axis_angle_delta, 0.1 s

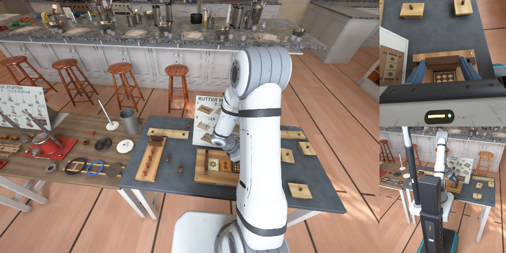R 428 -96 902, -3 -70 -71, -100 3 0, 69. Base. Camera 4 157 1563, 69 6 -72, 8 -100 0

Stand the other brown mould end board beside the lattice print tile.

position: 0.0 0.1 -0.1; rotation: -0.69 -0.41 0.60 0.4; gripper: 5.9
base: 0.0 0.0 0.0
